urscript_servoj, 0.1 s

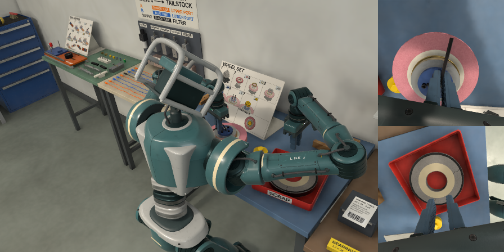R joints 118 62 -103 120 107 -93 -32, 375 -250 214, 1 1 -100, -100 1 -1, 20. L joints 94 39 -86 124 96 -94 -108, 348 114 157, 1 1 -100, 23 97 1, 5. Torso joints 368. Base. Camera -505 -693 1007, 53 63 -57, 70 -70 -13
servoj([2.0592, 1.0802, -1.7953, 2.0969, 1.8711, -1.6278, -0.5594]) # right
rq_move(209) # right
servoj([1.6381, 0.6819, -1.4952, 2.1664, 1.6734, -1.6489, -1.8849]) # left
rq_move(245) # left
set_torso([0.368])
set_base([0.000, 0.000, 0.0000])

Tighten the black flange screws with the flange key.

servoj([1.6353, 0.6906, -1.4924, 2.1654, 1.6678, -1.6593, -1.9735]) # left
rq_move(255) # left
